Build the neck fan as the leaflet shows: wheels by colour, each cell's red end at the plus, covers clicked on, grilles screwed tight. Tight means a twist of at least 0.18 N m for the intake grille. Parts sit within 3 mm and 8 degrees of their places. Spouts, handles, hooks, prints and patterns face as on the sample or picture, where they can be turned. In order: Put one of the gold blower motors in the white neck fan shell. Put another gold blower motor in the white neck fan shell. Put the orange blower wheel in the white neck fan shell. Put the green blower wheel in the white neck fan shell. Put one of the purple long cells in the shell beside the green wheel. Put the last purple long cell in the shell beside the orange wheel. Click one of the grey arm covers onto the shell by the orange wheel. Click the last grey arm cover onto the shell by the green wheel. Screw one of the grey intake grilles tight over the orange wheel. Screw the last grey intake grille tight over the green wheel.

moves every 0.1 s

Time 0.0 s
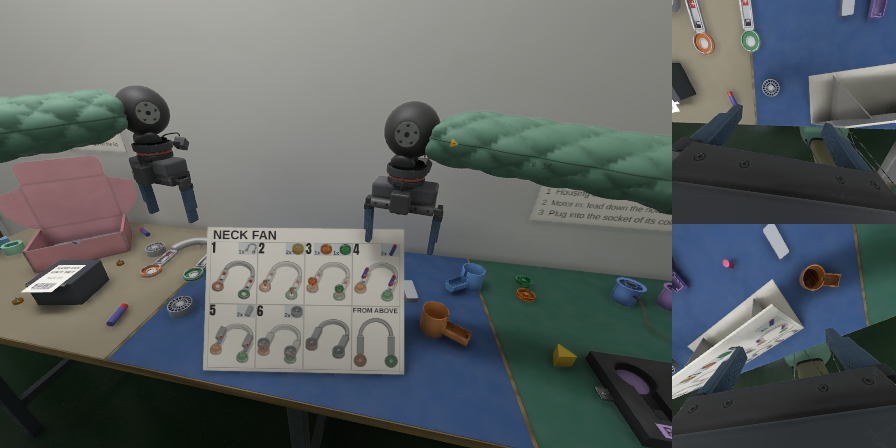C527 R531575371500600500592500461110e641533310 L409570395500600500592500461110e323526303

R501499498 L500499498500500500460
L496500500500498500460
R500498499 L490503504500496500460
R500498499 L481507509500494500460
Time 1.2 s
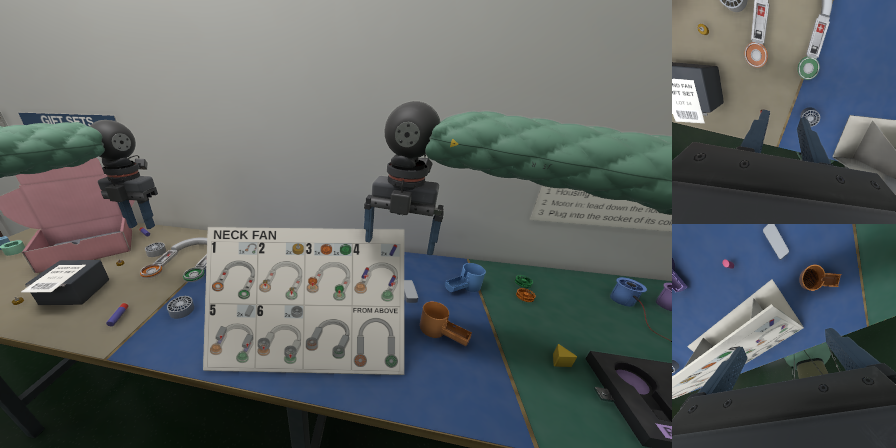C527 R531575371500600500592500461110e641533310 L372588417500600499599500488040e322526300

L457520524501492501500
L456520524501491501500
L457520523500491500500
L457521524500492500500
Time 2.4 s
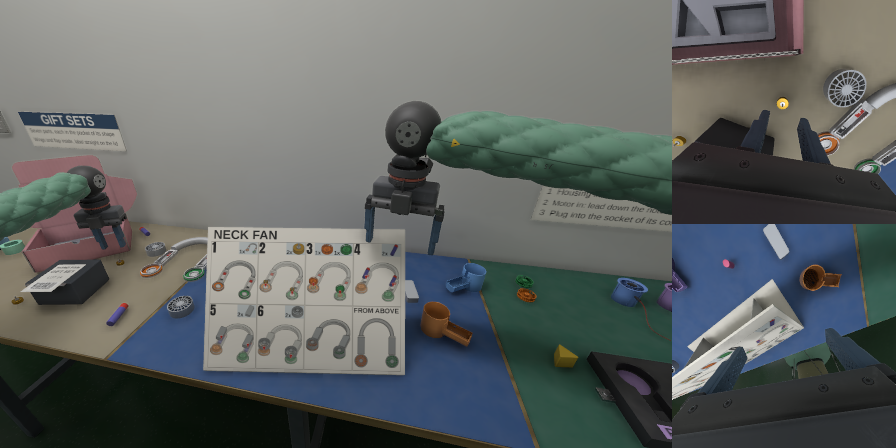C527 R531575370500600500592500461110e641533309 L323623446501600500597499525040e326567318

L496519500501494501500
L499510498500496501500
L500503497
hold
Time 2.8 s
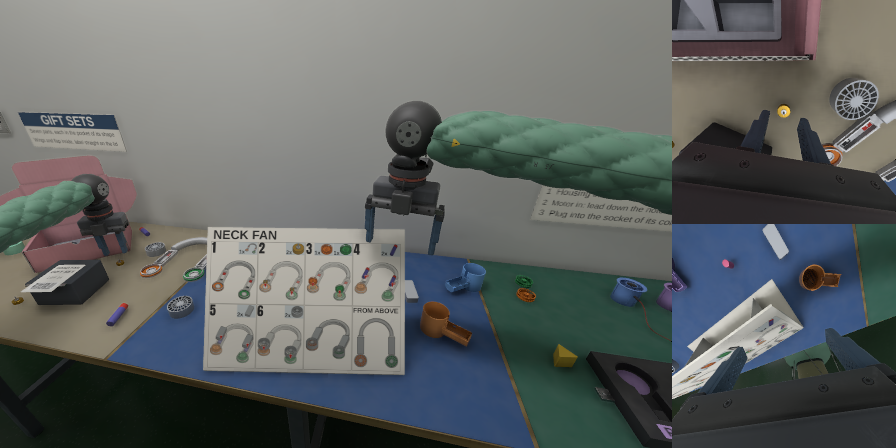C527 R531575371500600500592500461110e641533309 L322628446500600500596500529040e327570319

hold
L500499497501500500490
L500503497
L500508496
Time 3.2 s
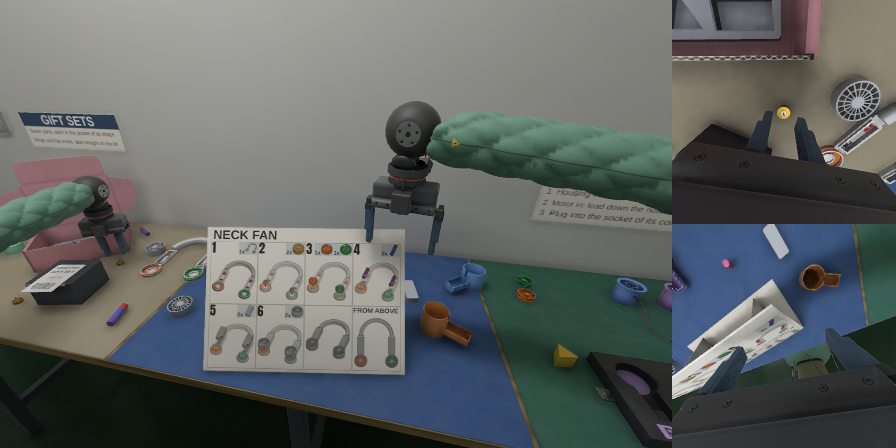C527 R531575371500600500592500461110e641533309 L322629447500600500596500529030e327570319

L500514496
L500517496
L500514497
L500508497
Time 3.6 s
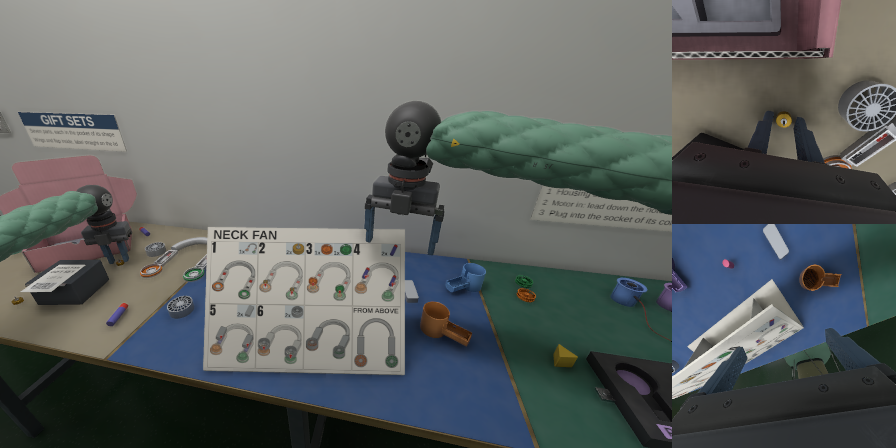C527 R531575371500600500592500461110e641533309 L323636446500600500596500529030e327571319

L500503497
hold
hold
L500498497500500500470
hold
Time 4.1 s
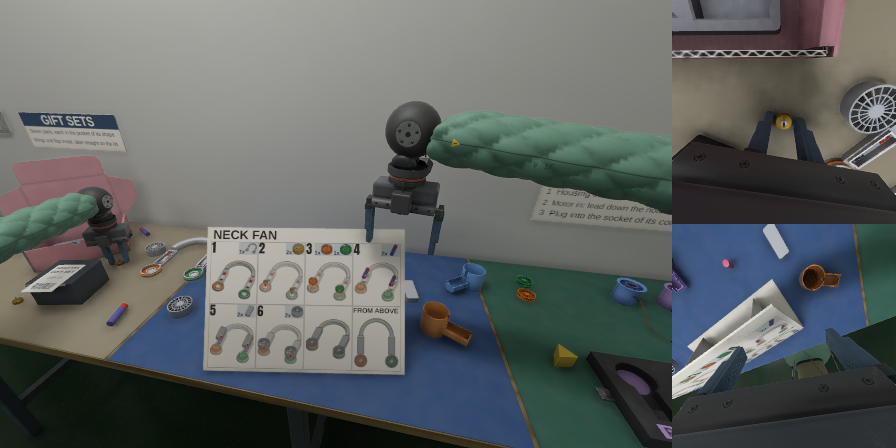C527 R531575371500600500592500461110e641533309 L323637446500600500596500529030e327572319

hold
hold
hold
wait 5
L500497495
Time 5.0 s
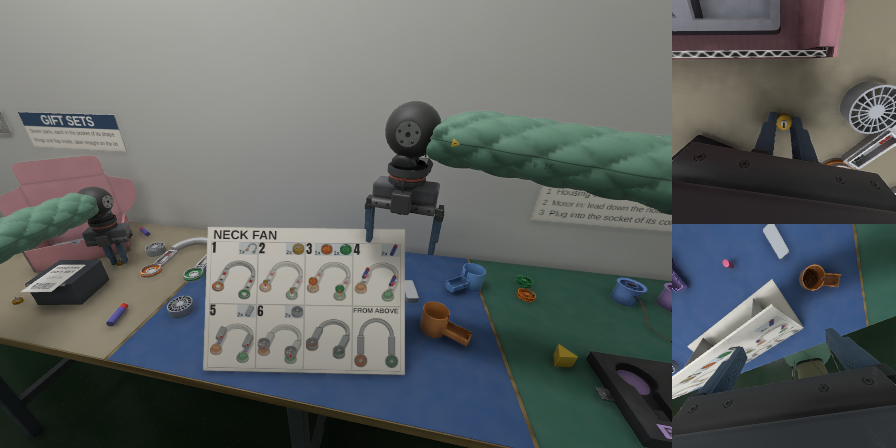C527 R531575371500600500592500461110e641533309 L323637446500600500596500529020e327572319

L500496494
hold
hold
hold
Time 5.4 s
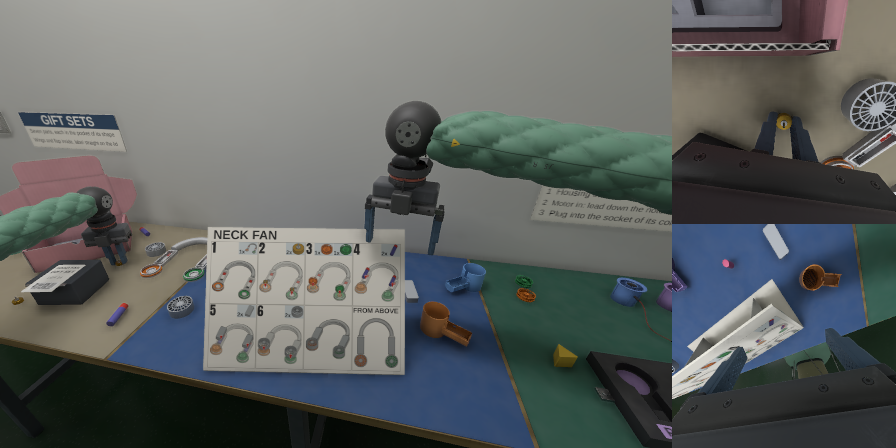C527 R531575371500600500592500461110e641533309 L323637446500600500596500529020e326570318

L499490497
L500482497
L502472496501502500500
L506467494500504500500
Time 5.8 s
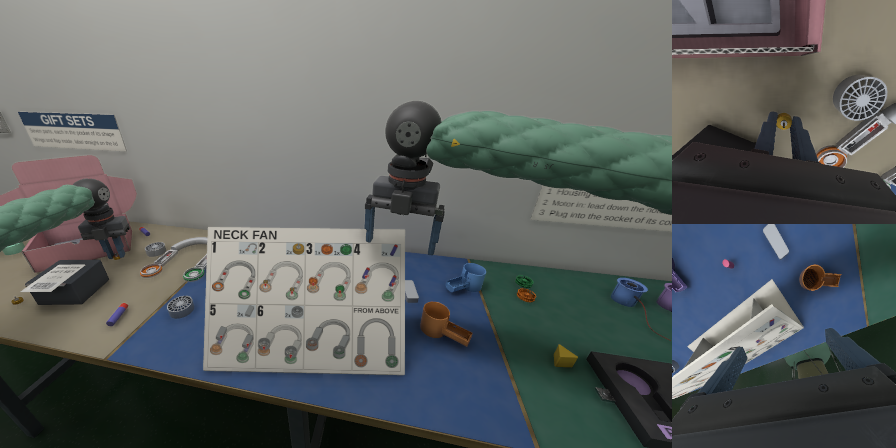C527 R531575370500600500592500461110e641533309 L323629445500600500596500527020e326567318

L516468489500510500500
L528474485500515500500
L535483482500517500500
L538490482500516500500
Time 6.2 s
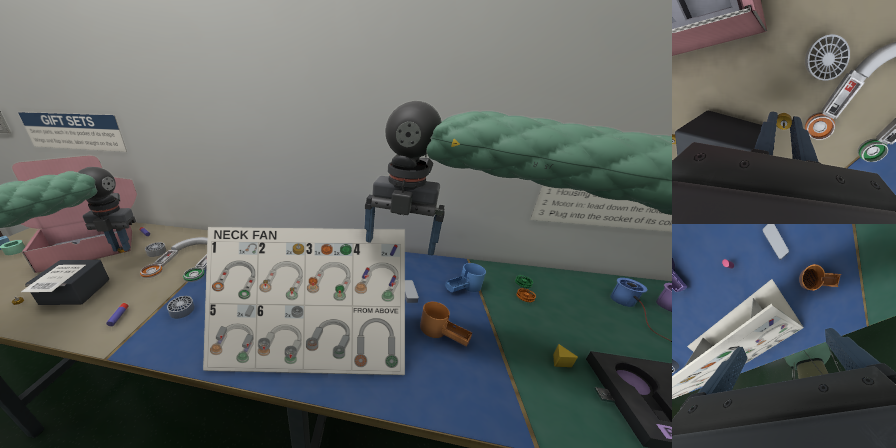C527 R531575371500600500592500461110e641533309 L335620440499600500600501506020e324553314

L543496483501513499500
L545501485501510499500
L538509489
L528516492
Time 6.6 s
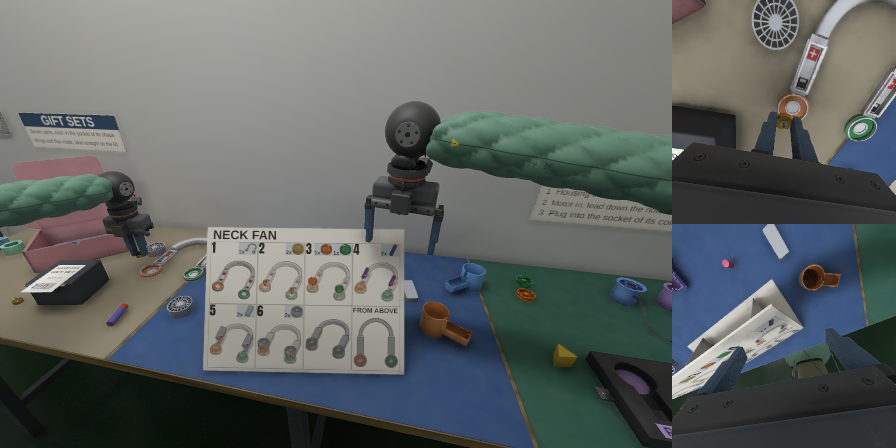C527 R531575371500600500592500461110e641533310 L351623435500600501600500495020e323546312

L515517494
L506513496
L501505498
L501500498
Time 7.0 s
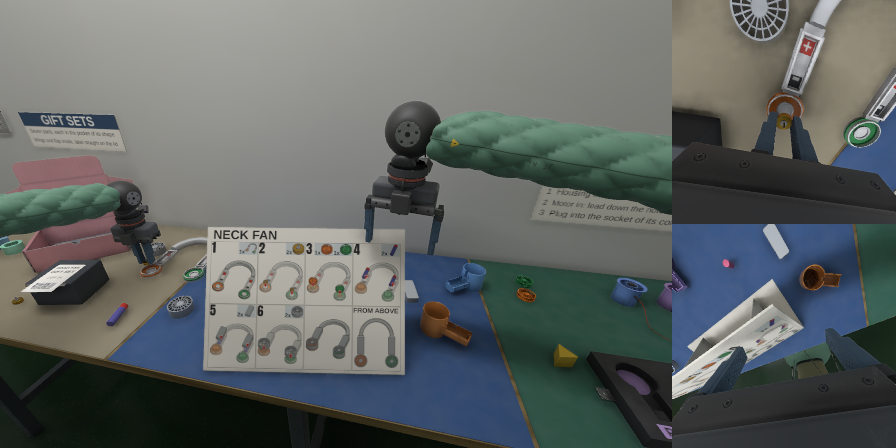C527 R531575371500600500592500461110e641533309 L354628435500600501600500495020e324548313

hold
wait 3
L500498498
hold
hold
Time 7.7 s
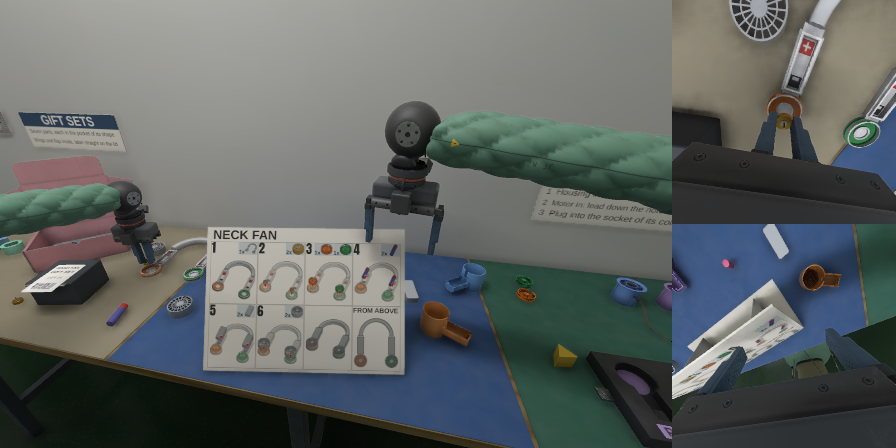C527 R531575371500600500592500461110e641533310 L354628435500600501600500495020e324548313

L501504499
L501510499
L501512499499500500500
L500509499
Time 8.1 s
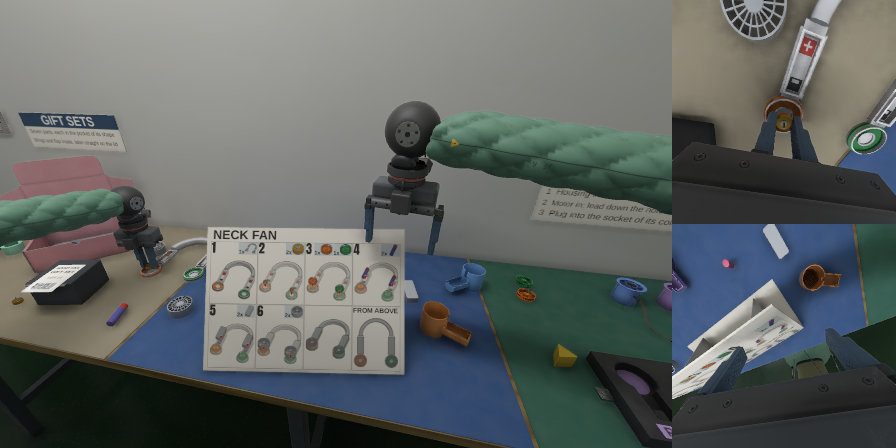C527 R531575371500600500592500461110e641533310 L354633435500600500600500495020e324552314

L500506498
L500503497
L501502497
L501502498
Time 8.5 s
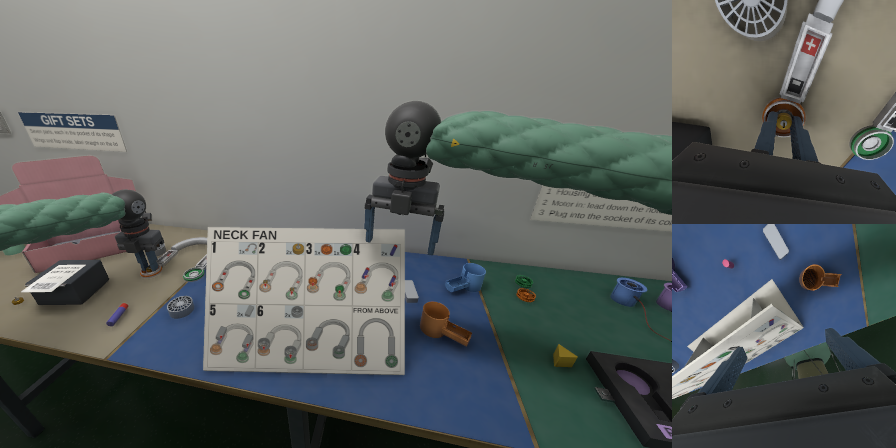C527 R531575371500600500592500461110e641533310 L354635435500600500600500495020e324553314

L500503498
L500505498
L500508498
L500510498
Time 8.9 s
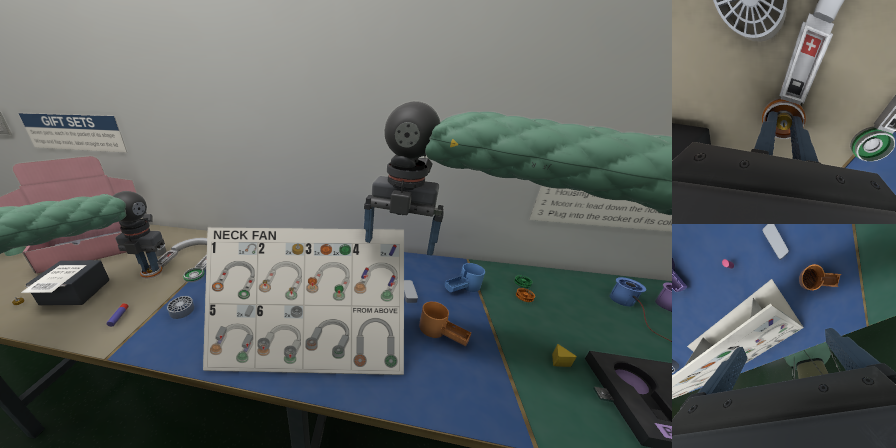C527 R531575371500600500592500461110e640533310 L354636436500600500600500495020e324554315

L500509498
hold
hold
L500504498
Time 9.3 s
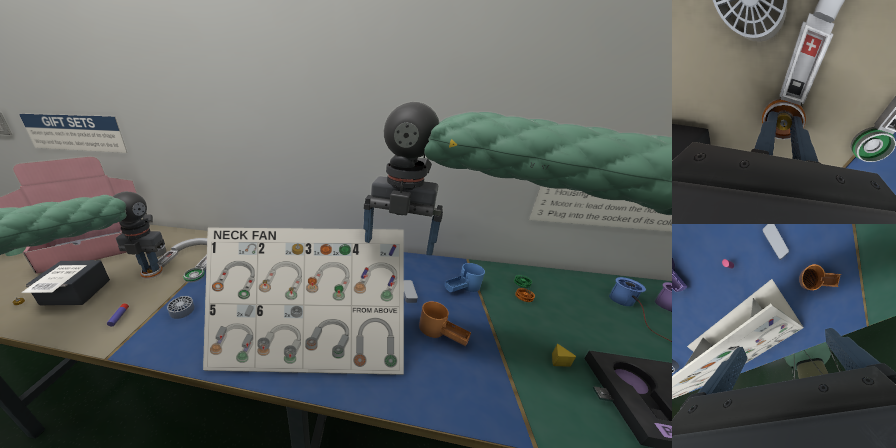C527 R530575371500600500592500461110e640533311 L354636436500600500600500495020e323555315

L500500498
L500498498
L500495497
hold
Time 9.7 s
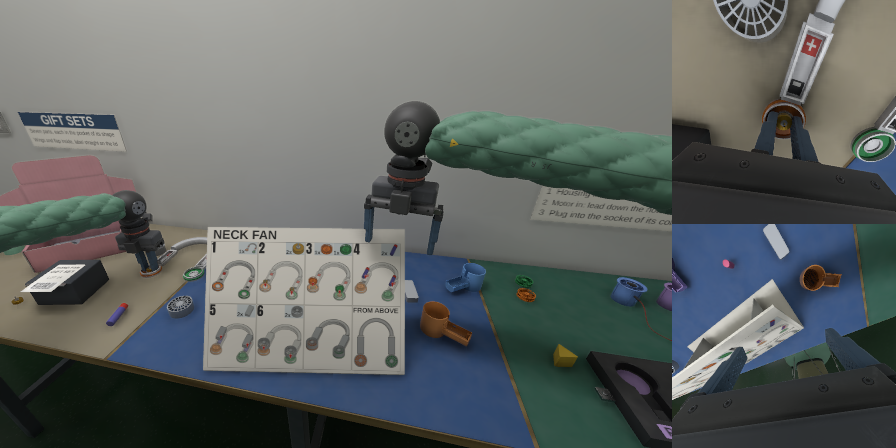C527 R531575371500600499592500461110e641533310 L354636435500600499600500495020e324554314

L501495497
hold
hold
hold
L500499498
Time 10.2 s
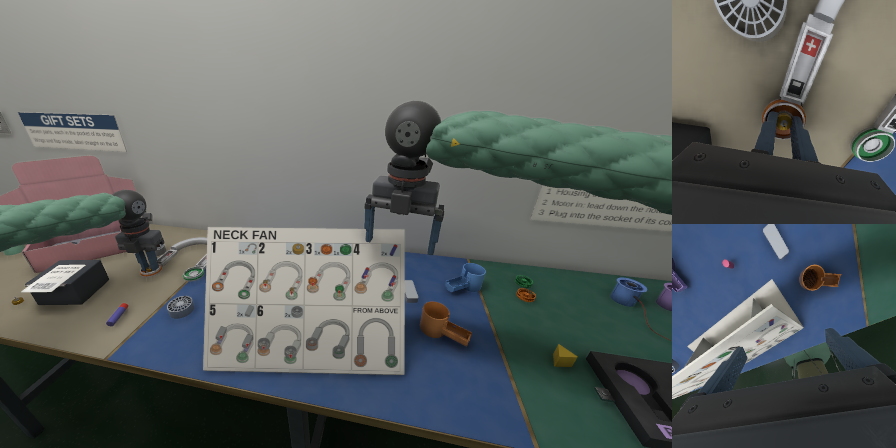C527 R531575371500600500592500461110e641533310 L354635435500600500600500495020e324554314

L500501498500500500510
L500500498500500500505
hold
hold
